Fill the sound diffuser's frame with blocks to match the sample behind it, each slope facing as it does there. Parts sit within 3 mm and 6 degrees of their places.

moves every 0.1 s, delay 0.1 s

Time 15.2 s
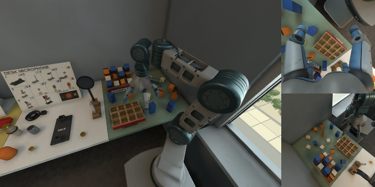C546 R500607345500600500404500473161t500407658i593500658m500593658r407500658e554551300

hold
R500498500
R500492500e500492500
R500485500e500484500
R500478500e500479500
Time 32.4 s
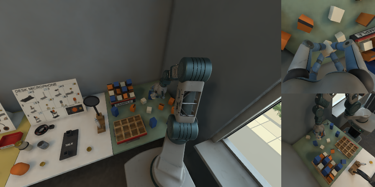C546 R531663405474593526433464565025t500478655i526500657m500522655r472500657e549556334

R527508520511519508500
R527513520511519507500
R525521519511519506500m500498500
R521530516511518505500
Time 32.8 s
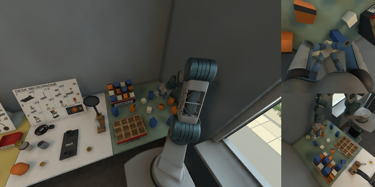C546 R544668415475583549462445574025t500478656i526500657m500522655r472500657e557559338

R514535510509514503500
R507536504505508502500i486500493
R502530501503504500500
R500521500r515500493
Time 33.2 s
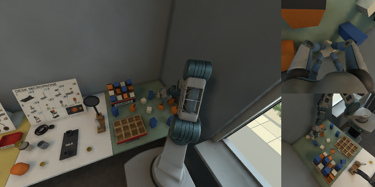C546 R548682418480578560475437573025t500478656i526500657m500522656r472500657e560567348

R498512499500500500500i493500497m500499500r507500497
R499506499i500500501m500501500r500500501
Rt500498500i502500500m500502500r498500500
Rt500495500i504500500m500504500r496500500
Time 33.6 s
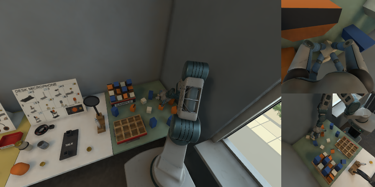C546 R548685418480577560475437573025t500478656i527500657m500522656r471500658e561570351

Rt500488501i510500500m500513501r490500500
Rt500488501i510500500m500515501r490500500
Rt500491501i507500500m500511501r495500500
Rt500495501
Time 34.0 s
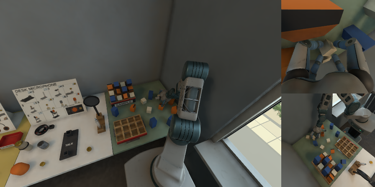C546 R548686418480578560475437573049t500466657i536500657m500534657r462500658e561570351

R501494497498500499500t500498500
R502485493495500498500
R502475491492500497500t500499500
R503467491489500496500
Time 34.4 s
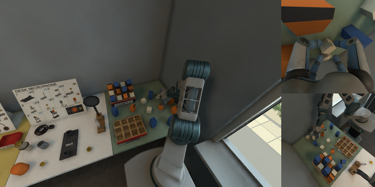C546 R549680416482582555473442577055t500463657i537500657m500537657r462500658e558564345

R503467492489500496500e489480472
R502473494491500497500e493487479
R501484497494500498500
hold
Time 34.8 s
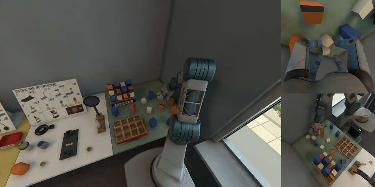C546 R550669413485588544471453583055t500462658i537500657m500537657r462500658e554558336

R500499500
R501500500
hold
R500498500t500501500i499500500r502500500
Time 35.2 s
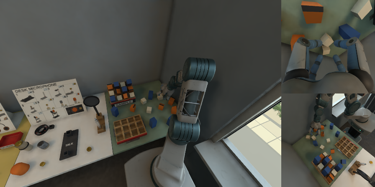C546 R550669413486589544471454584055t500462658i537500657m500537657r462500658e554558336

R500489500t500504499i494500499m500495499r507500498
R500483502499500500500t500501500i499500500m500500501r501500500
R498486508496500499500
R496496515490500499500m500502501
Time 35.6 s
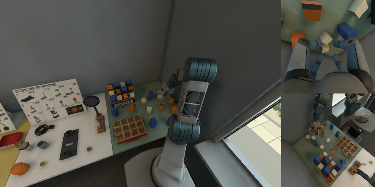C546 R550664414486589543471455584052t500465657i535500657m500535657r465500657e554557334

R495509519482499497500
R495519519476499496500
R495524516475499496500
R497525511478499496500
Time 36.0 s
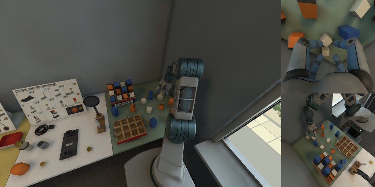C546 R548669420489598516468481593054t500464657i536500657m500537658r464500658e551564347

R499523505485499497500
R499519502493500499500
R500511500498500500500
hold
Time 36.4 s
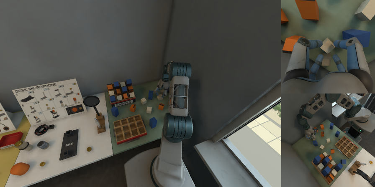C546 R547678421492600497467500594054t500464657i536500657m500537658r464500658e548577361

hold
R500501500
R500508500500500499500
R500515500t500506500i495500500m500494500r506500500
R499515501t500502500i499500500m500498500r502500500
